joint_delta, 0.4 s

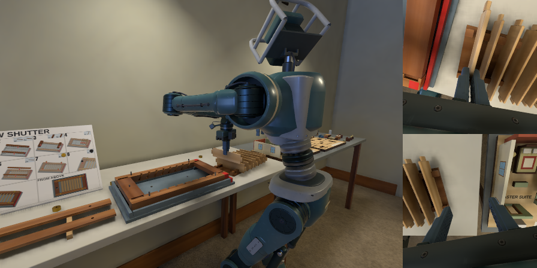R joints 74 89 -76 126 -92 89 32, 329 -373 161, 0 0 -100, 10 -100 0, 63. L joints 88 16 -100 116 -97 81 -78, 315 -4 109, 0 -1 -100, 2 -100 1, 5. Torso joints 423. Base. Camera -281 741 388, 71 -68 -19, -69 -73 0

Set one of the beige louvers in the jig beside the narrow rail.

L529501517506537510500495
